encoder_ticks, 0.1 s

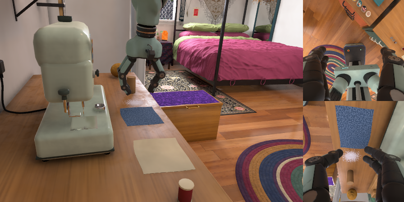R joints 79 9 -8 103 -21 45 -45, 71 -812 87, -9 -16 -98, 70 -71 5, 60, tips 0 -42 177, 15 40 178, -15 40 178. L joints -37 27 -4 76 -48 107 91, 529 -5 372, 0 0 -100, 0 -100 0, 152, tips 0 92 177, 15 -91 178, -15 -91 178. Torso joints 423. Camera 690 -418 320, -81 -46 -36, -50 86 4
2941,2152,1958,3218,1809,2556,1534,60,0,-42,177,15,40,178,-15,40,178,1625,2350,1999,2911,1504,3263,3084,152,0,92,177,15,-91,178,-15,-91,178,423

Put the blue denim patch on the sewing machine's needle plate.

2942,2159,1958,3219,1812,2548,1537,60,0,-42,177,15,41,178,-15,41,178,1625,2350,1999,2911,1504,3264,3083,152,0,92,177,15,-91,178,-15,-91,178,423
